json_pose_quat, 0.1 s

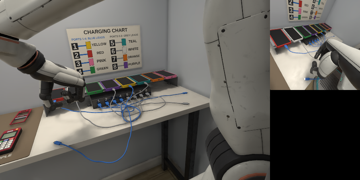R 470 323 116, 22 12 -97, 45 -89 -1, 3, tips 25 49 154, 25 85 157, 9 61 105, -14 57 94, -31 55 84. Base. Camera -71 268 343, 87 -34 -36, -39 -92 -7
{"arm": {"position": [0.470, 0.323, 0.116], "rotation": [0.035, -0.966, -0.228, -0.121], "gripper": 0.003, "thumb": [0.025, 0.049, 0.154], "index": [0.025, 0.085, 0.157], "middle": [0.009, 0.061, 0.105], "ring": [-0.014, 0.057, 0.094], "little": [-0.031, 0.055, 0.084]}, "base": [0.000, 0.000, 0.000]}

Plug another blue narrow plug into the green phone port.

{"arm": {"position": [0.433, 0.334, 0.101], "rotation": [0.060, -0.944, -0.301, -0.125], "thumb": [0.024, 0.049, 0.154], "index": [0.025, 0.084, 0.157], "middle": [0.009, 0.062, 0.105], "ring": [-0.014, 0.058, 0.093], "little": [-0.030, 0.056, 0.084]}}
